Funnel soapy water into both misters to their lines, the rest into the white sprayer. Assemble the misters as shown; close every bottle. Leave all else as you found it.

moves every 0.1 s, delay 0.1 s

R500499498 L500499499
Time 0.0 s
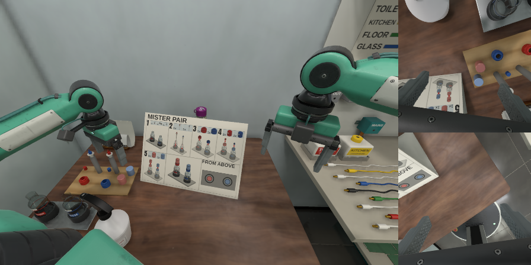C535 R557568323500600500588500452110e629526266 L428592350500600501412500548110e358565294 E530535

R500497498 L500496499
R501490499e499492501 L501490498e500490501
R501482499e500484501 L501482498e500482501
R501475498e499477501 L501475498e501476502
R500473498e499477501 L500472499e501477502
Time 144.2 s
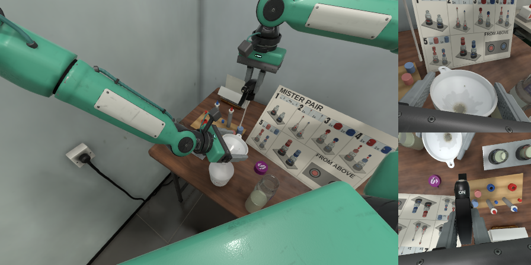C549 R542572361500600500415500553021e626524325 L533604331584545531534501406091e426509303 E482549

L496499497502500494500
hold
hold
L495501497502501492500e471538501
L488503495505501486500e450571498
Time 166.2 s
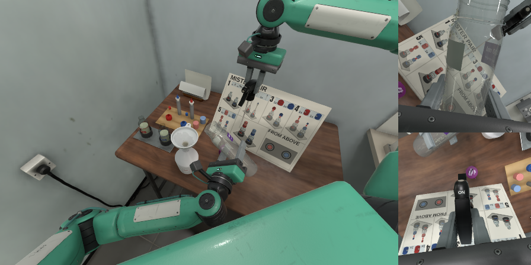C549 R542572361500600500415500553021e627524325 L531605333538500593568433472054e421629271 E482549

L502502498507500514500
L502502498507500514500
L503503498507501514500
L505507497507505513500e492487512
L507512497508511511500e484484512
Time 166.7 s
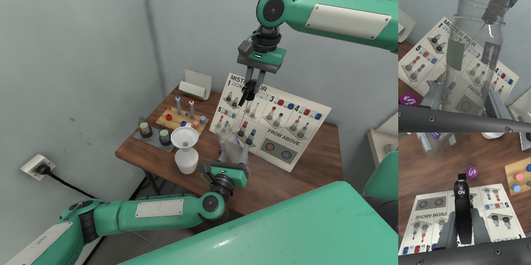C549 R542572361500600500415500553021e627525325 L533607332539499592583456465054e420625276 E482549

L508516497508514510500e480483511
L508517496507515510500e482483511
L508518496507514510500e484483511
L508518496508514510500e487483510
L508518496508515509500e489484510
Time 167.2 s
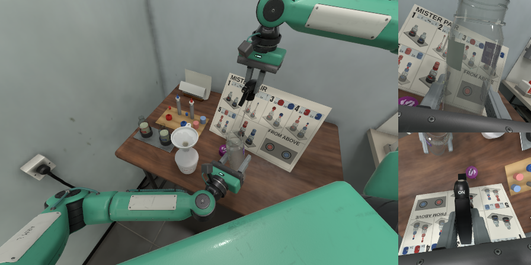C549 R542572361500600500415500553021e627525325 L537616331560497580577478441054e412617281 E482549

L508518496507515509500
L507519496507514510500
L506518496507513510500
L504518497505509506500
L502518498e501504496
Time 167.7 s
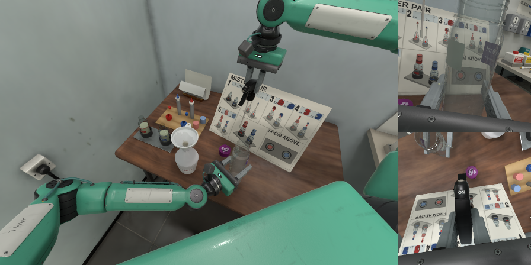C549 R542572361500600500415500553021e627525325 L541626330578500562562499422054e408609286 E482549

L500515498
L500510498
L500507499
L499506499500500500540
L499503499
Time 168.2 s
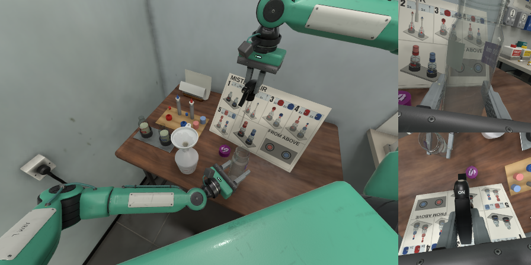C549 R542572361500600500415500553021e627525325 L542633330579500561561500421054e409613283 E482549

hold
hold
hold
hold
L497499497
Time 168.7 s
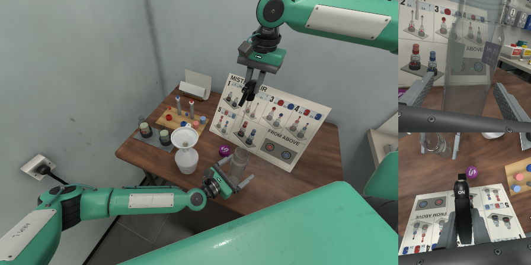C549 R542572361500600500415500553021e627525325 L542634330579500561561500421094e409613283 E482549

L484499488
L470498478e470498487
L464495473e465495484
L467489475500500500516e468492486
L478475482e475485497
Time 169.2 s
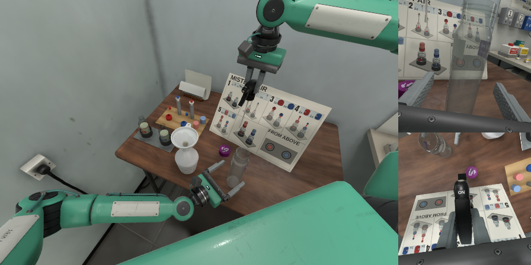C549 R542572361500600500415500553021e627525325 L531632321579500561561500421096e399613278 E482549

L489460491e485477511
L496449497e492469520
L499445499e496464524
L498444499e497460524
L494449500e494459520
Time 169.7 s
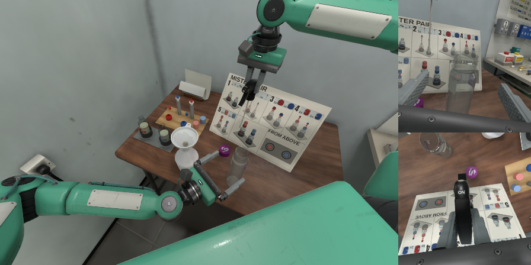C549 R542572361500600500415500553021e627525325 L526610318579501561561500421110e391599283 E482549

L482464505499503503500e480454510
L468480511497506506500
L457492515495508509500
L451499517495509510500e457438481
L448502518495509510500e462436478
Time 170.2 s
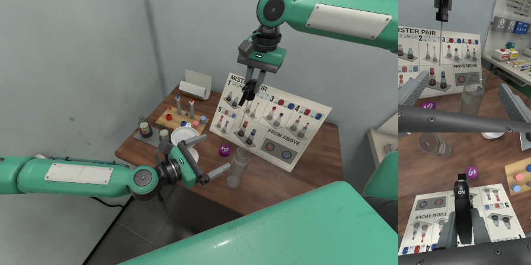C549 R542572361500600500415500553021e627525325 L512597323584511553553501415110e378574285 E482549

L447503519495509511500e468447474
L447503518494509511500
L448503518494509511500
Re498500502 L448503517495510511500e477502468
L450502516495509510500e483506474
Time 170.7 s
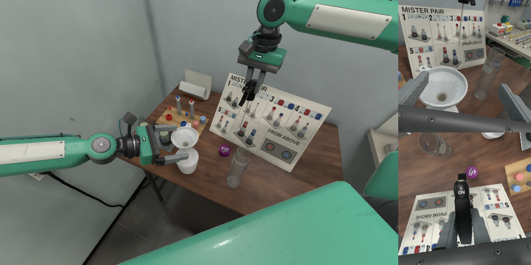C549 R542572361500600500415500553021e627525325 L485599332587532537538501408110e361552271 E482549

L468502509497506506500
L489500503499502502500
hold
hold
hold
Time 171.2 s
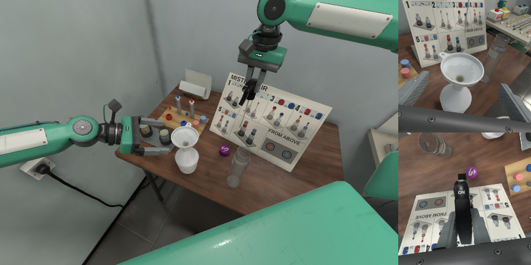C549 R542571361500600500415500553021e627525325 L474599336587540529532500405110e356553263 E482549

hold
L501500498
hold
hold
hold
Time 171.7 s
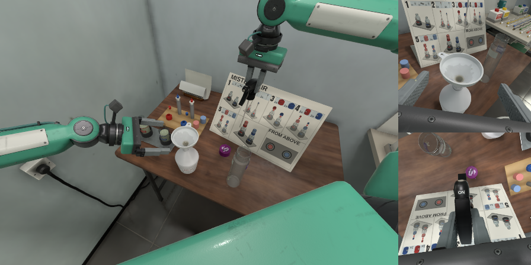C549 R542571361500600500415500553021e627525325 L474599336587540529532500405110e356553263 E482549

L513506504501494500500
L525513509501488500500
L532515511501489500500
L530514511
L526513511
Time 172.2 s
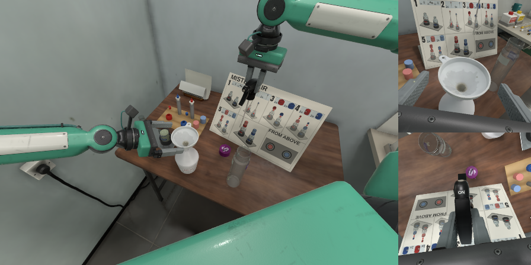C549 R542571361500600500415500553021e627525325 L484604340583539540543501410110e363546273 E482549

L521510509
L512505504
L505501501
L501499499
hold
